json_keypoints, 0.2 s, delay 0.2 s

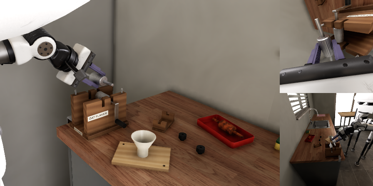R 811 97 981, 73 -33 -60, -51 32 -80, 32. Base. Camera 102 -248 1261, 89 26 -38, 30 -95 5
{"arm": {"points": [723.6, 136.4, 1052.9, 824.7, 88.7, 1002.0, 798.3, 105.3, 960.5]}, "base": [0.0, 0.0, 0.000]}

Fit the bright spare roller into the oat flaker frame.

{"arm": {"points": [720.7, 155.8, 1024.8, 810.7, 104.2, 963.7, 801.0, 111.5, 946.7]}, "base": [0.0, 0.1, 0.000]}
